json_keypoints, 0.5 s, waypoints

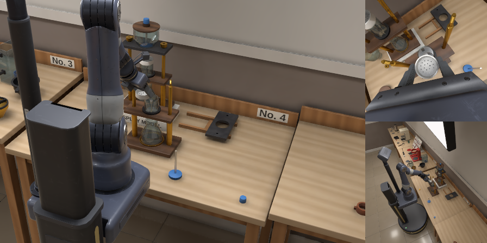R 433 48 1003, 56 -17 -81, -30 -95 0, 57. Base. Camera -970 -592 1878, 79 27 -55, 35 -94 4
{"arm": {"points": [365.9, 68.9, 1100.8, 444.2, 84.8, 1003.3, 421.2, 11.1, 1003.4]}, "base": [0.0, 0.0, 0.000]}

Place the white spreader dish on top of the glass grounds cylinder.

{"arm": {"points": [406.1, 54.9, 1086.8, 483.6, 68.6, 989.2, 462.1, -0.7, 989.4]}, "base": [0.0, -0.3, 0.000]}
